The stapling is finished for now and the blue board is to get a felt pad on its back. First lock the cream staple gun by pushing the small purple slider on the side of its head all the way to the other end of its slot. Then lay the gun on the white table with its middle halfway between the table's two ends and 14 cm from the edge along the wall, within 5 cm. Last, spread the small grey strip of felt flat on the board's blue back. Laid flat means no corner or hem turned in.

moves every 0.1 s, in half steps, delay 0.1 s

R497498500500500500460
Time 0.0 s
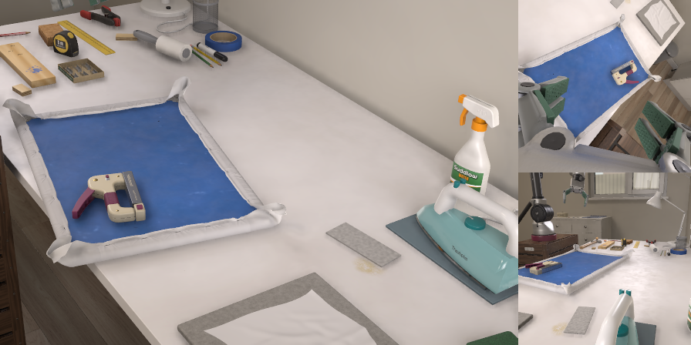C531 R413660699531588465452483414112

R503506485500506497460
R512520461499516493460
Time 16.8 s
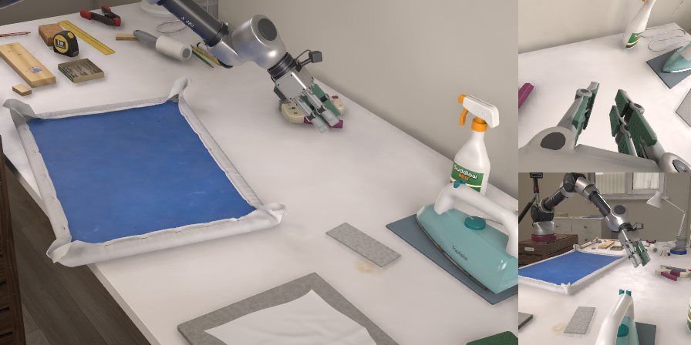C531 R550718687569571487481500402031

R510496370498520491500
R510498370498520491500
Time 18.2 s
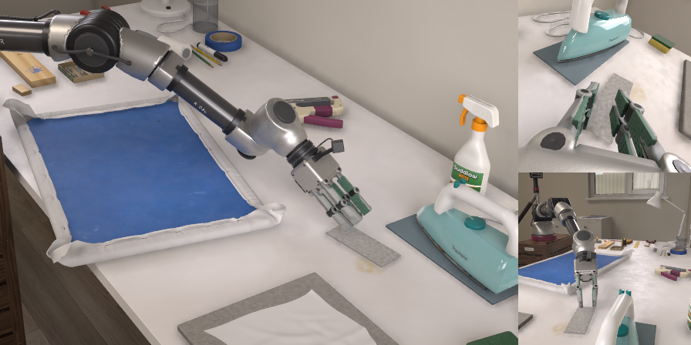C531 R558735617568560457446501416031

hold
R497496503
hold
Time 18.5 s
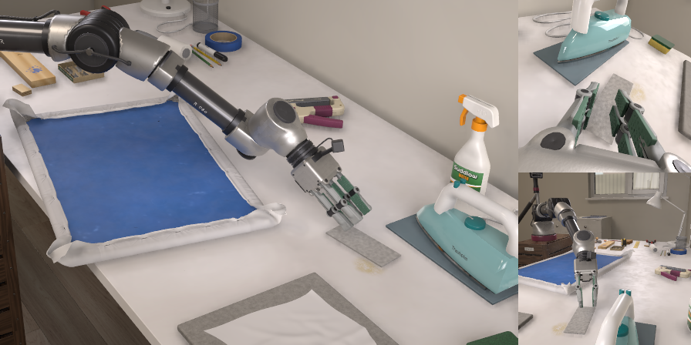C531 R558735617568560457447500416031

R497494503
hold
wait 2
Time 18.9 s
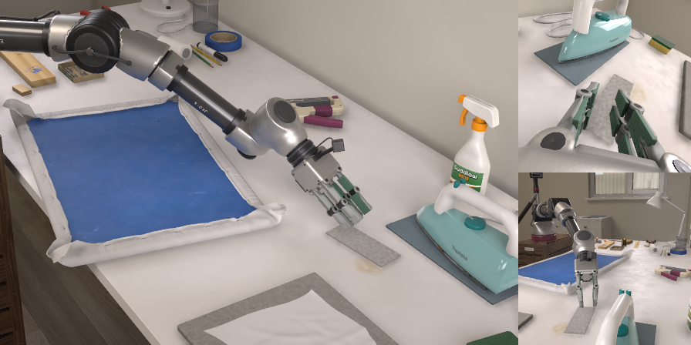C531 R558735617568560457447500415031

R481502502500502500500
R467510504
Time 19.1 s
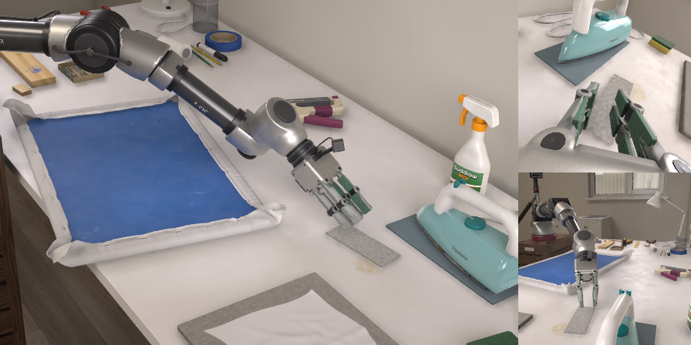C531 R558735617568560457446500416031

R473506502500502500500
R486502501
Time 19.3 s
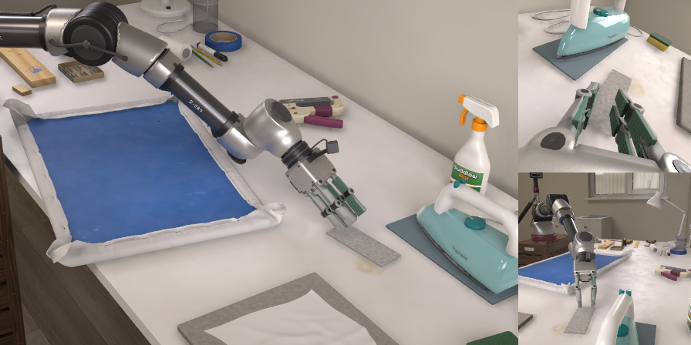C531 R555736617567560456445500416031

hold
R496496501
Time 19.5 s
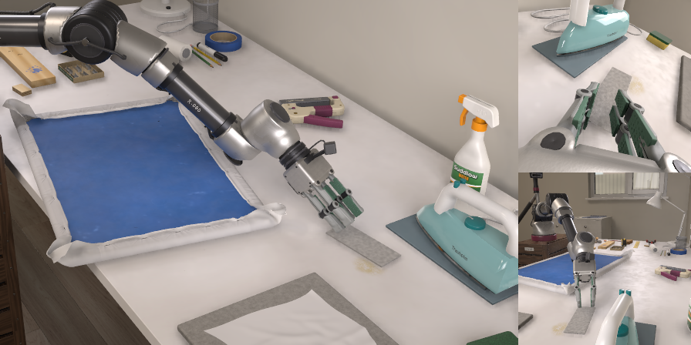C531 R554737618567560456445500416031

hold
R497500500500498500500
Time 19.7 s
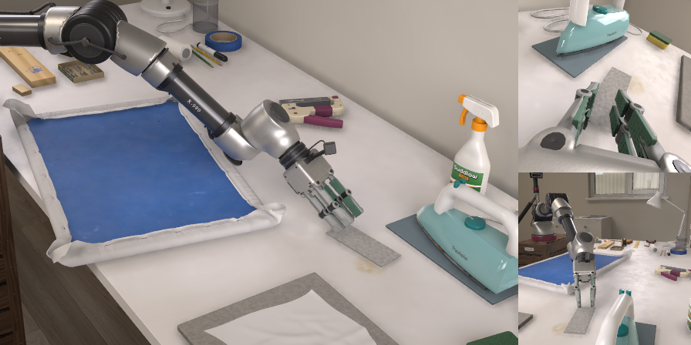C531 R554737617567560456445500416031

R497504500
R496506498
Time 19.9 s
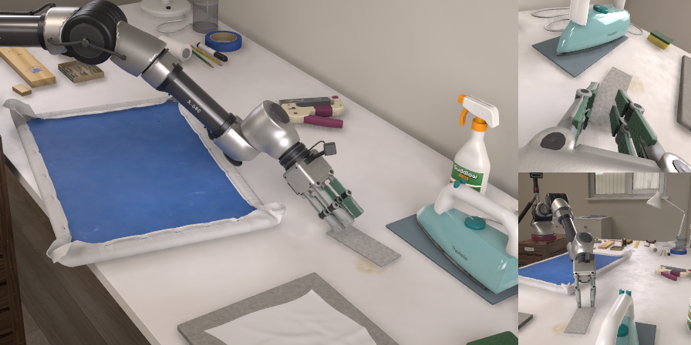C531 R554738617567560457446500416031

R497506500
R497506500
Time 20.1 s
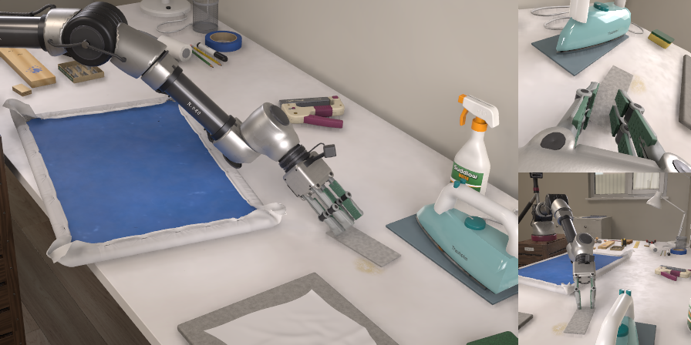C531 R554739617567560457446500416031

R496508501
R496496501
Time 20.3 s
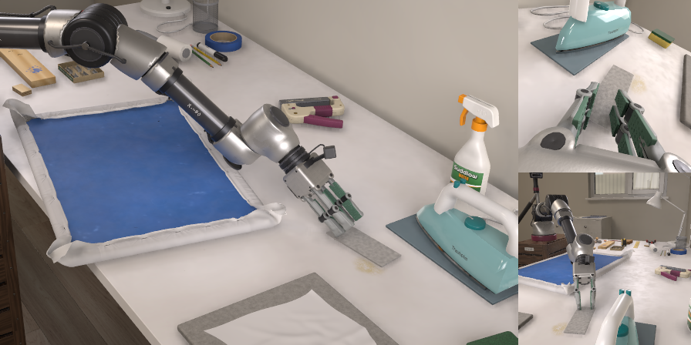C531 R554739617567560457446500416031

hold
R497496500
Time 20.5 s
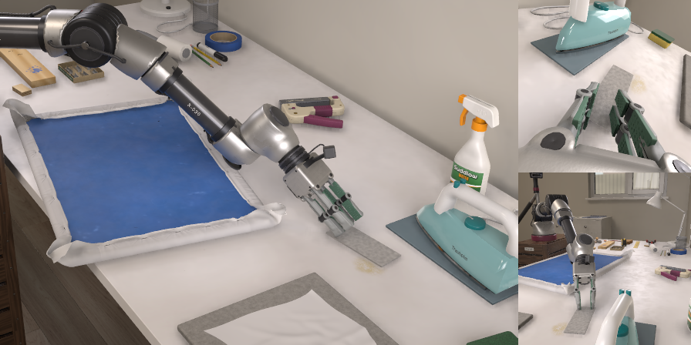C531 R554739617567560457446500416031

hold
hold
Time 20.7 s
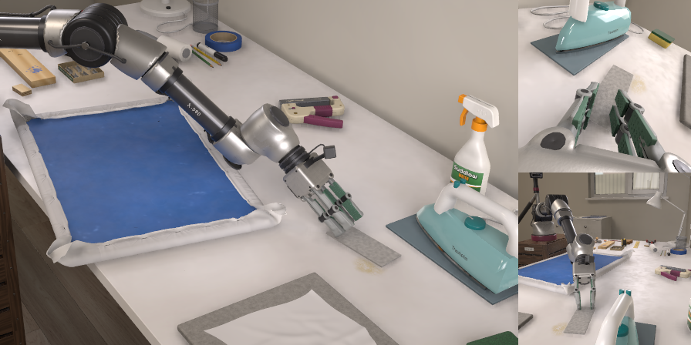C531 R554739617567560457446500416031

hold
R496498501500500500490
R496500501500500500490
R496500501500500500490
hold
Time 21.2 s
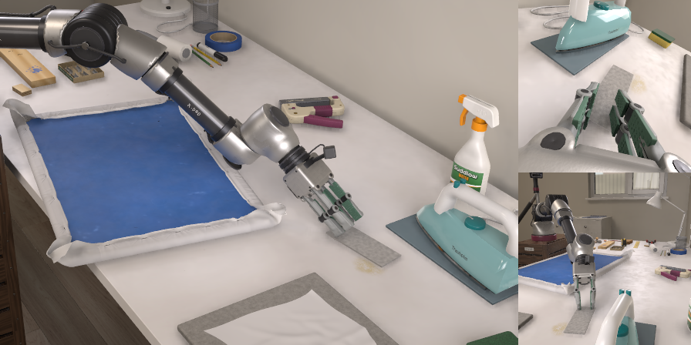C531 R554739617567560457446500416031

hold
R497500500501500502490
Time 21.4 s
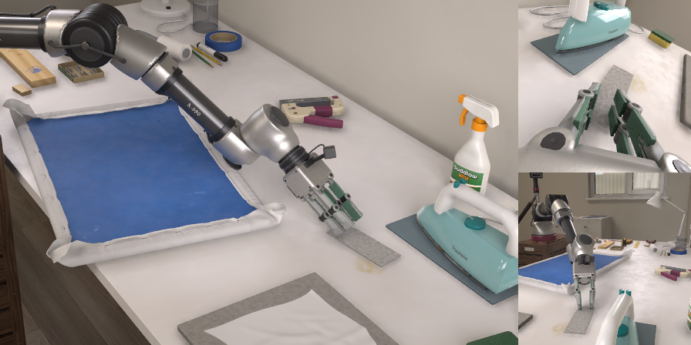C531 R554739617567560457446500416021

R497500500501500502490
R496498501500500500492
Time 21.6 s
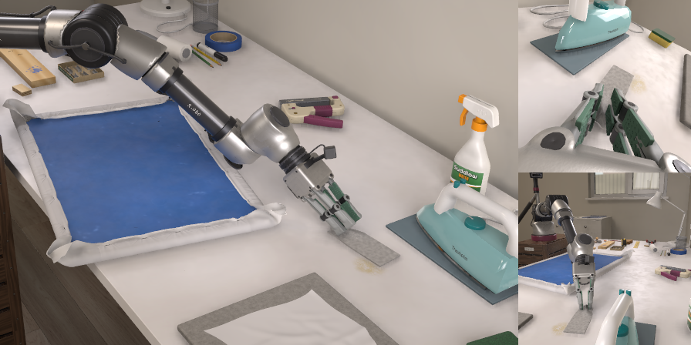C531 R554739617567561457446500416013

R496498501500500500494
hold
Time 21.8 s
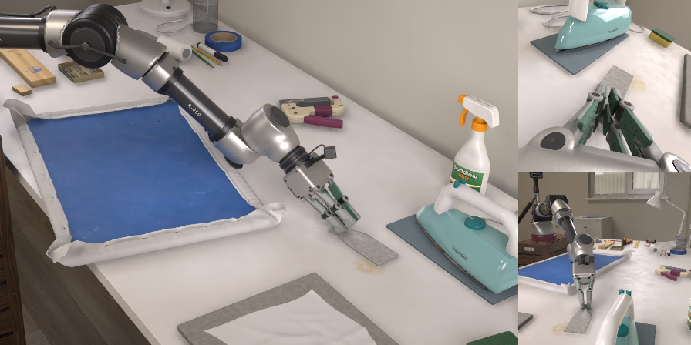C531 R554739617567560457446500416005

hold
R493456504
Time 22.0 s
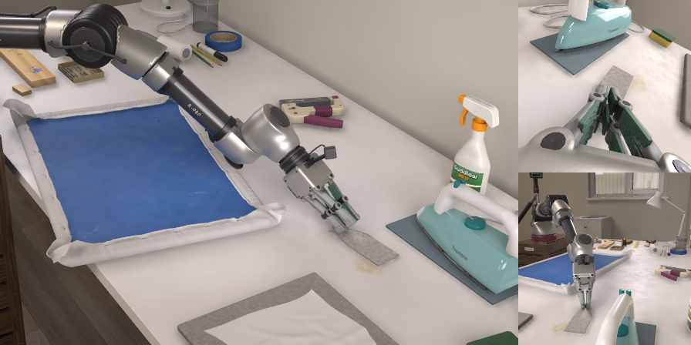C531 R554739617567561457446500416004

R489412506499500498500
R480386511499500498490
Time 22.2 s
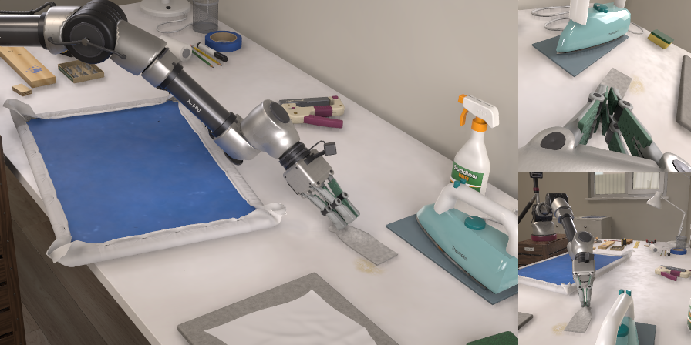C531 R554734617567560457446500416004

R467394517
R457398520
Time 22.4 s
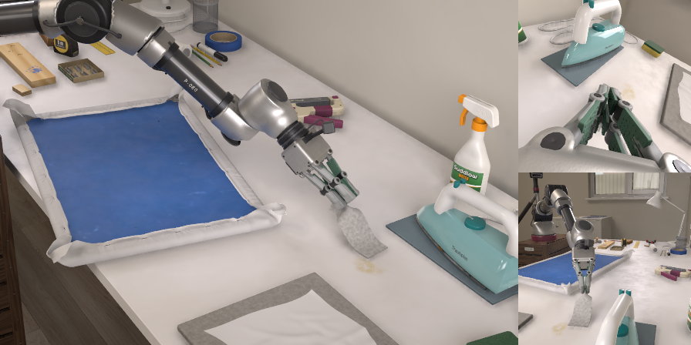C531 R552723619567560457446500416004

R454408520
R469442513
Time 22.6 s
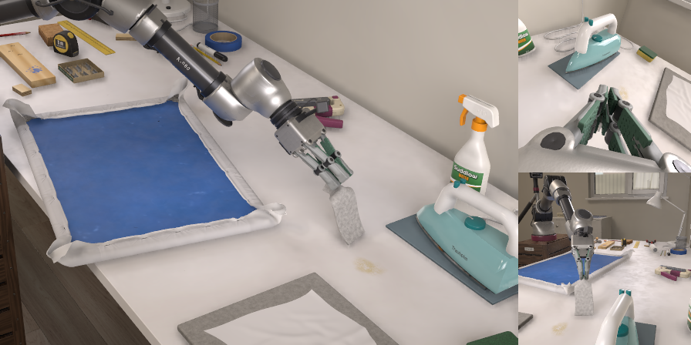C531 R548713621567560457446500416004

R487476506
hold
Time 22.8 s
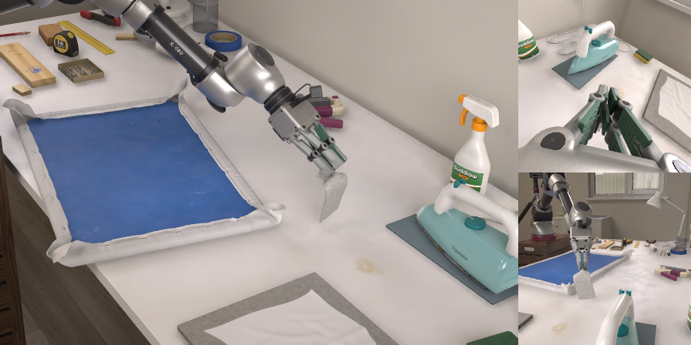C531 R545708622567560457446500416004

hold
hold
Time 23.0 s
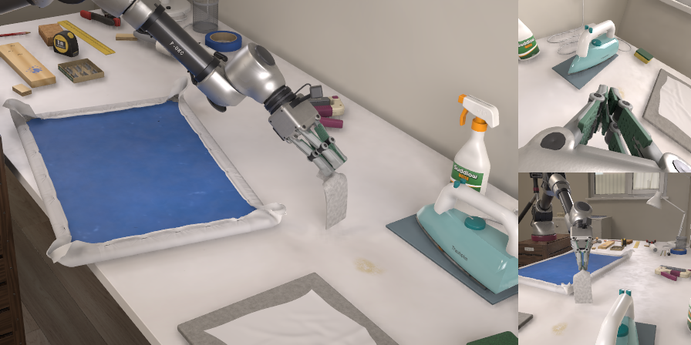C531 R545708622567560457446500416004

hold
hold
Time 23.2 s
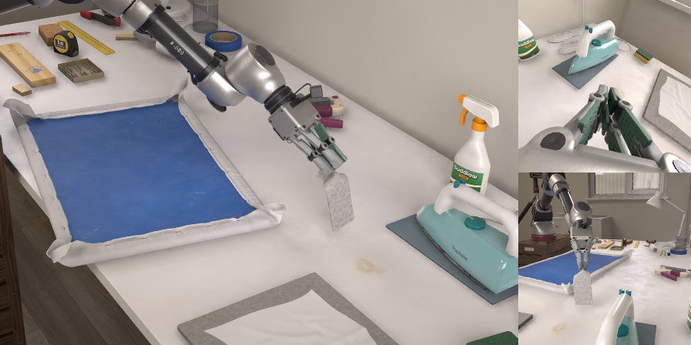C531 R545708622567560457446500416004

R496494498
hold
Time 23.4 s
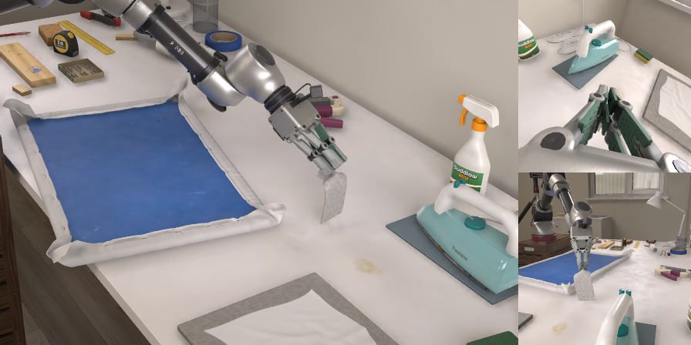C531 R545708622567560457446500416004

hold
hold
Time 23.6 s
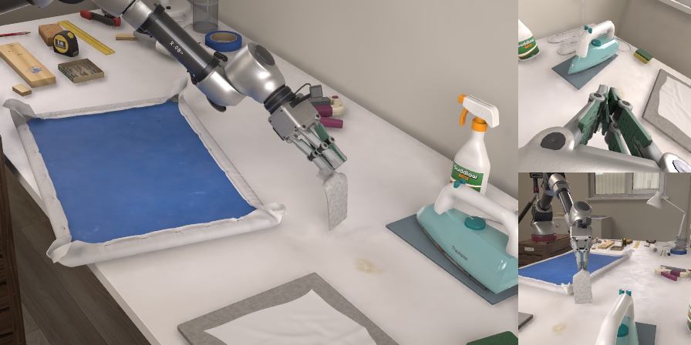C531 R545708622567560457446500416004

hold
hold
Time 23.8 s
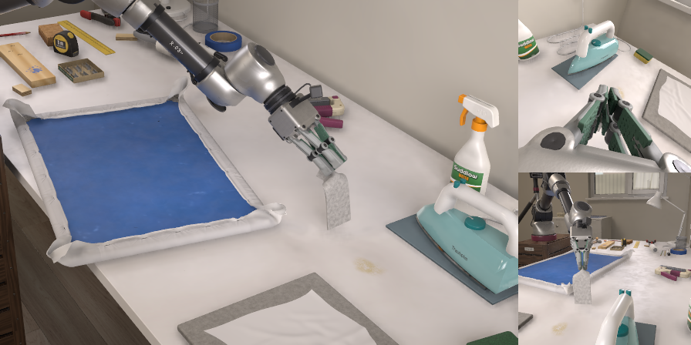C531 R545708622567560457446500416004

hold
hold
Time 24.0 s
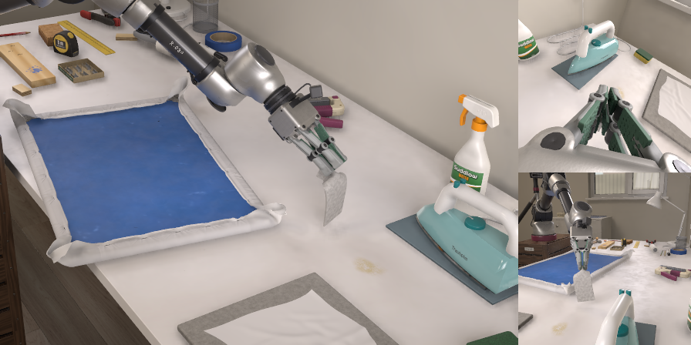C531 R545708622567560457446500416004

hold
hold
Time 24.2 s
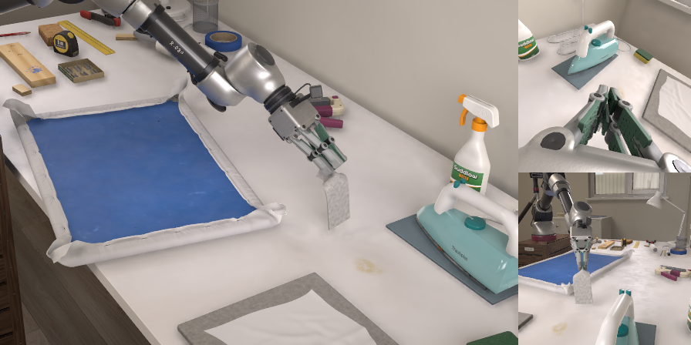C531 R545708622567560457446500416004

hold
hold
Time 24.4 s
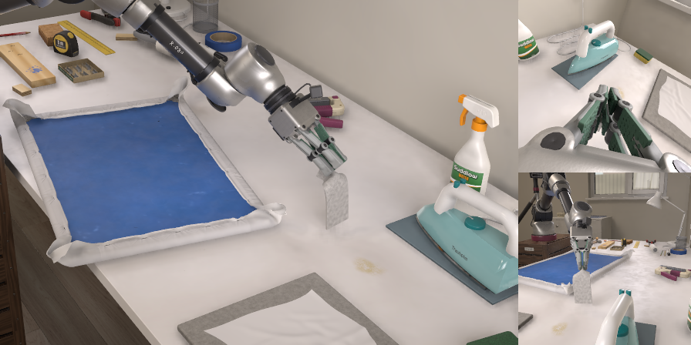C531 R545708622567560457446500416004

hold
hold
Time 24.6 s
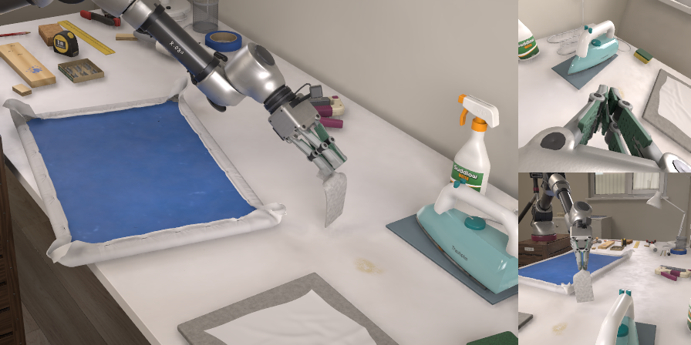C531 R545708622567560457446500416004

hold
hold
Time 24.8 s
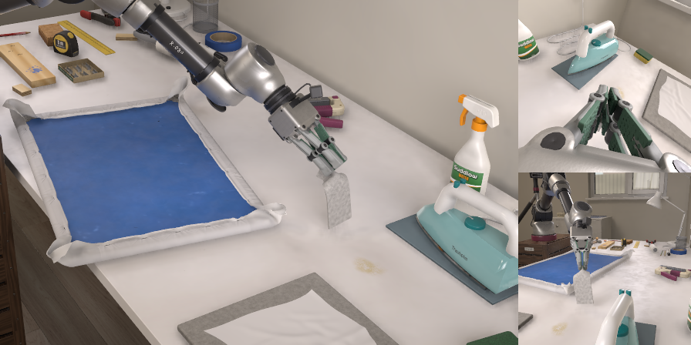C531 R545708622567560457446500416004

hold
hold
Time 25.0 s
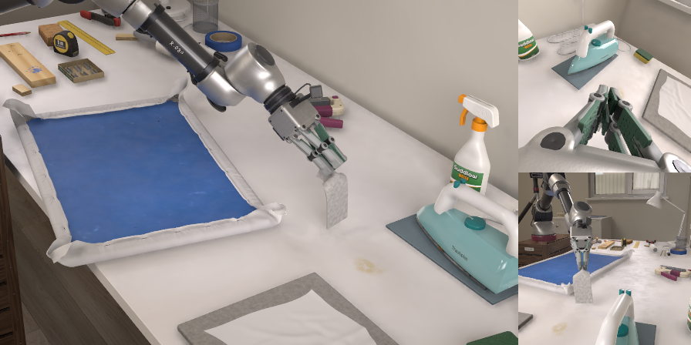C531 R545708622567560457446500416004

hold
hold
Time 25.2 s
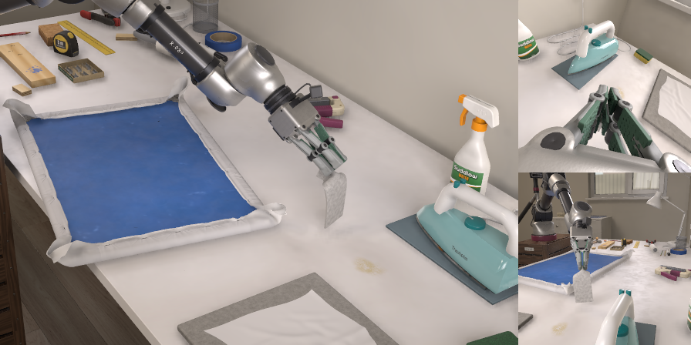C531 R545708622567560457446500416004

R497496500
hold
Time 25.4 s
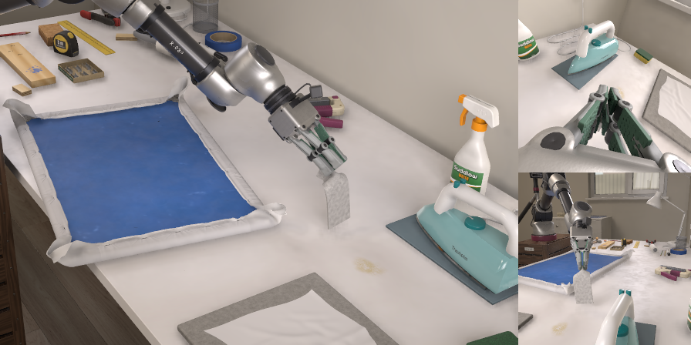C531 R545708622567560457446500416004

hold
hold
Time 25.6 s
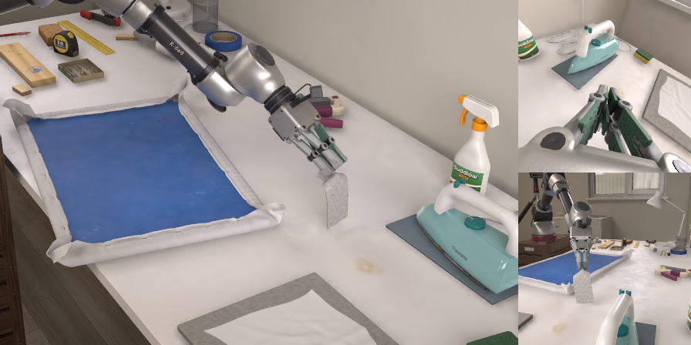C531 R545708621567560457446500416004

hold
hold
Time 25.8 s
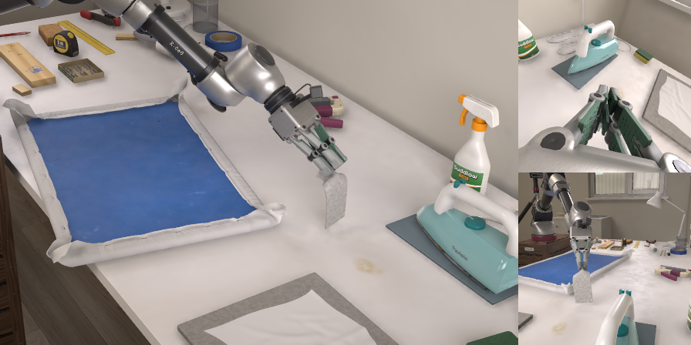C531 R545708621567560457446500416004

hold
hold
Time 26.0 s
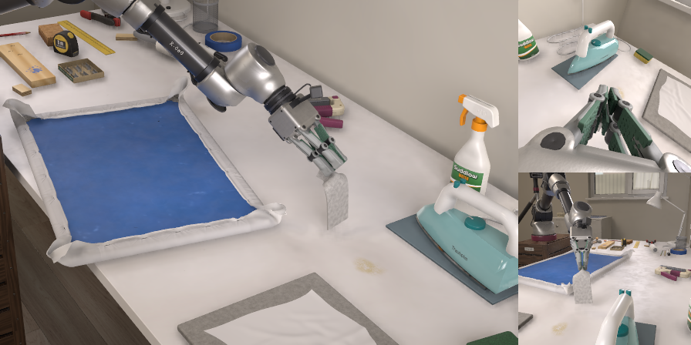C531 R545708621567560457446500416004

hold
hold
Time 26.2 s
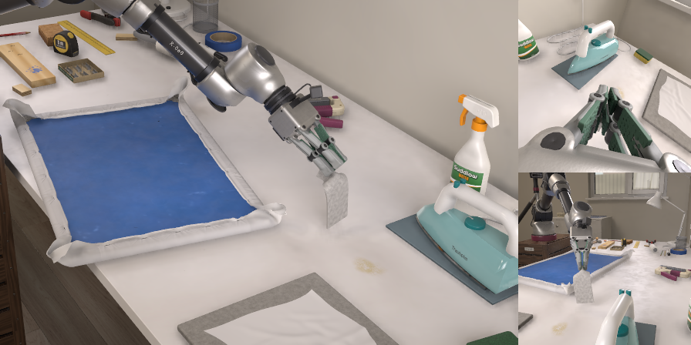C531 R545708621567560457446500416004

hold
hold
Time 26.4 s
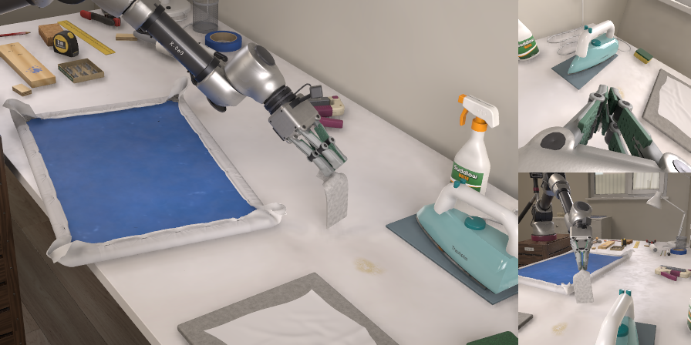C531 R545708621567560457446500416004

hold
hold
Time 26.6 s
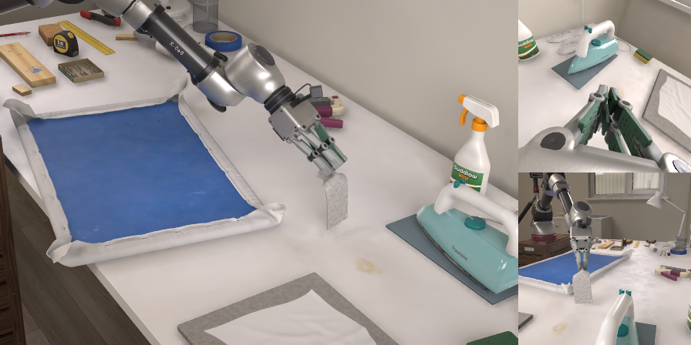C531 R545708621567560457446500416004

hold
hold
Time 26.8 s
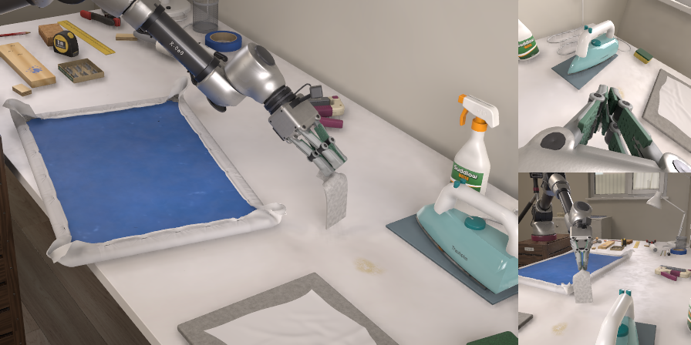C531 R545708621567560457446500416004

hold
hold
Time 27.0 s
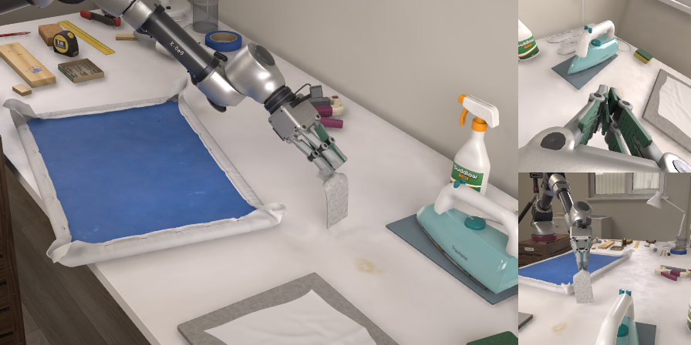C531 R545708621567560457446500416004

hold
hold
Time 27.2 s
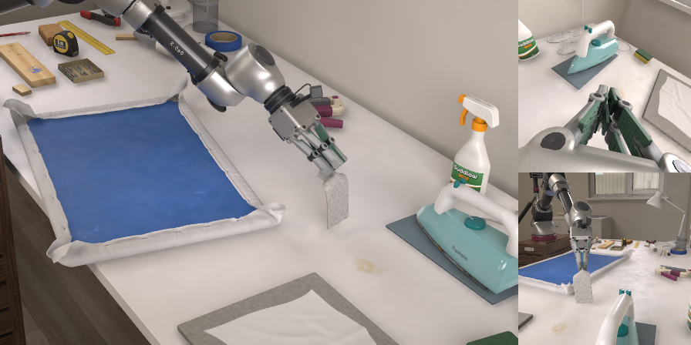C531 R545708621567560457446500416004

hold
hold
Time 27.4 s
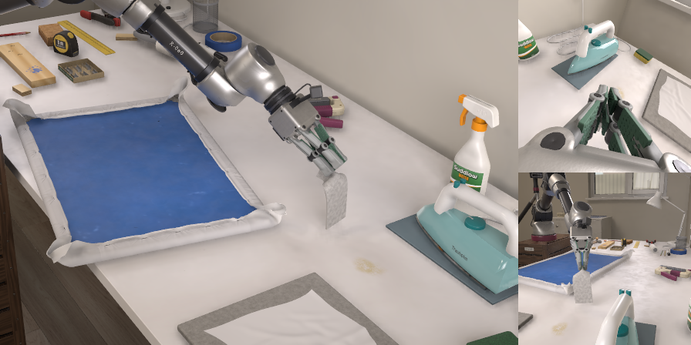C531 R545708621567560457446500416004

hold
hold
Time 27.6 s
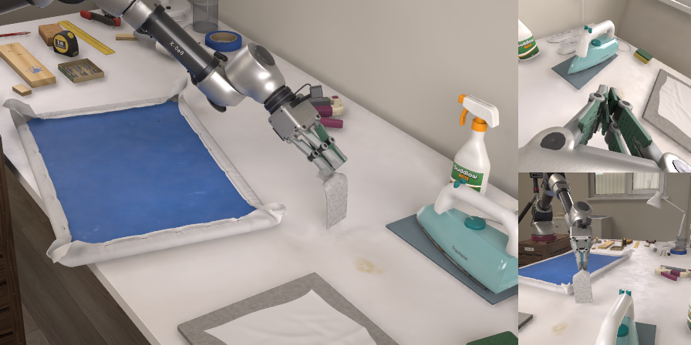C531 R545708621567560457446500416004

hold
hold
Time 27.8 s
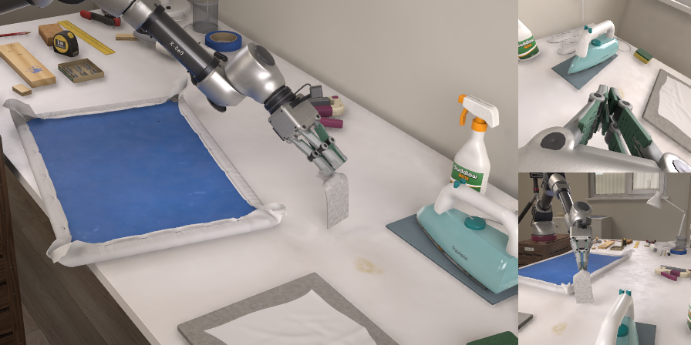C531 R545708621567560457446500416004

hold
hold
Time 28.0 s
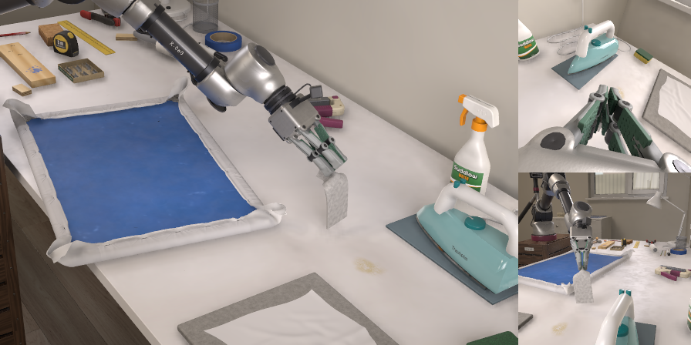C531 R545708621567560457446500416004

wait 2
R491492502
R469478507501502502500
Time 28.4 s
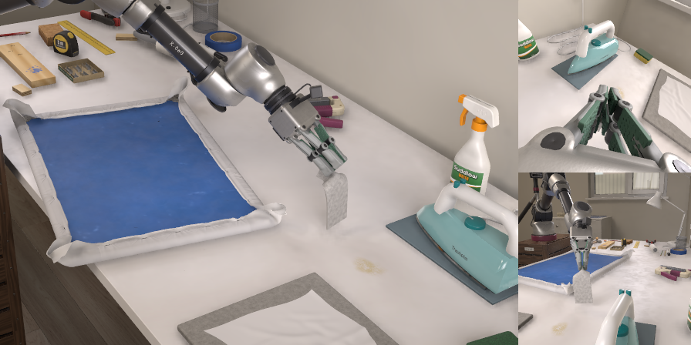C531 R545708621567560457446500416004

R443462513505504506500
R413448520509504511500
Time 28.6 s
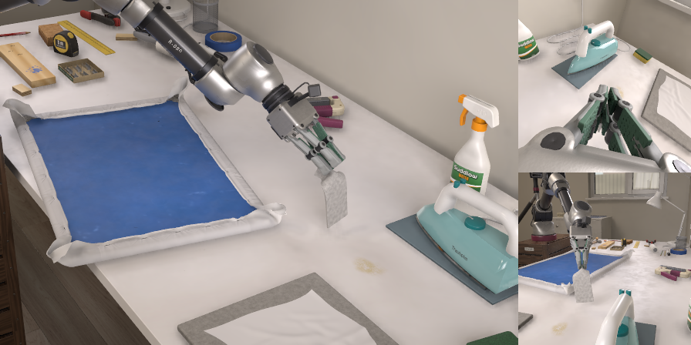C531 R543707622567561457446500416004

R388444525509506514500
R374446526510508515500
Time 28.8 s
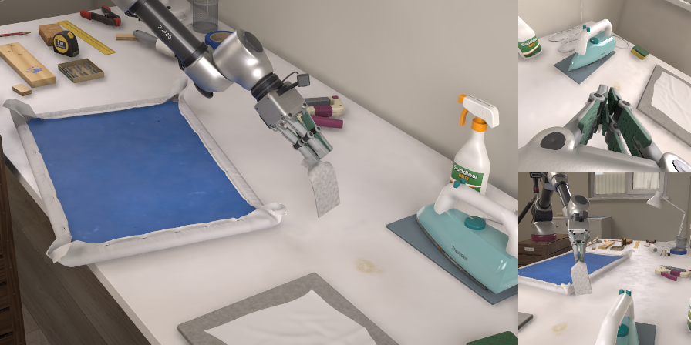C531 R535702624564564458445501417004

R371458529511508517500
R368474528511508517500
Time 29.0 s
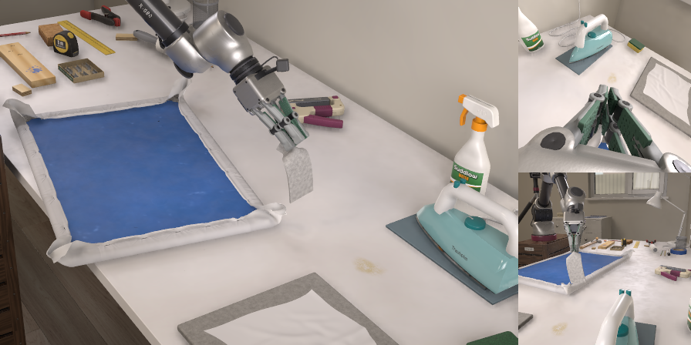C531 R523696627561568458443501418004

R366486530511508517500
R366500530512508518500
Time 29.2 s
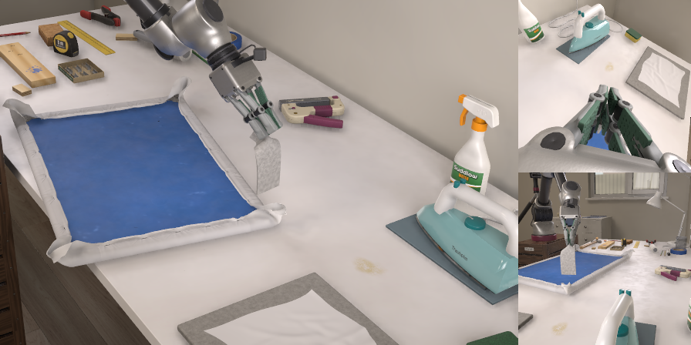C531 R509693630556573460441501419004

R366514530512508518500
R368528528511508517500
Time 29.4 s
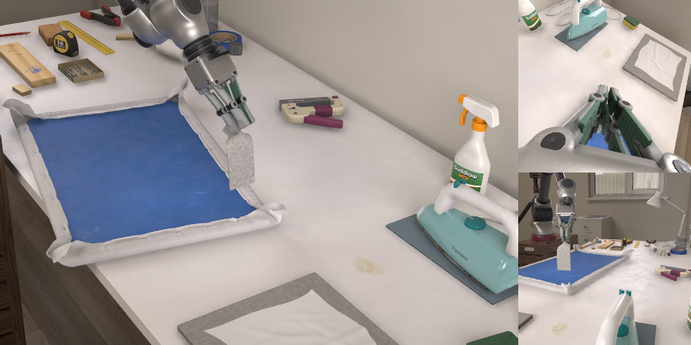C531 R496693633551577462439501421004

R374536526511506517500
R394540522510506515500
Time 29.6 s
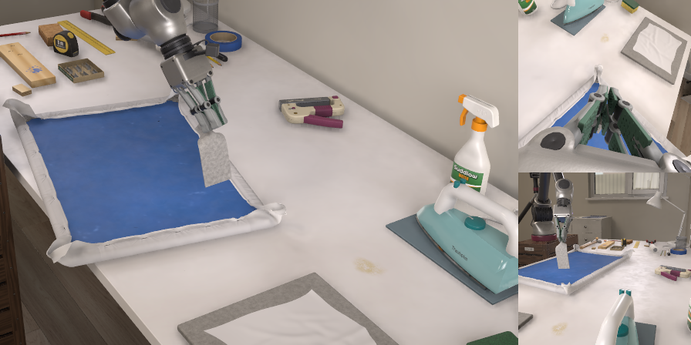C531 R482696636546581464437501423003

R417540522507506512500
R444546533
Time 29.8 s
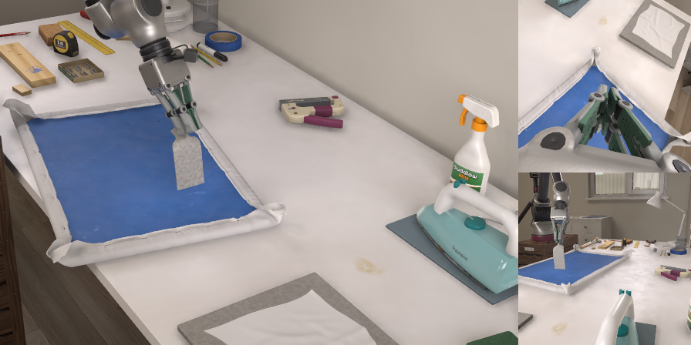C531 R471700639541585466435501424003

R461552547
R469552559
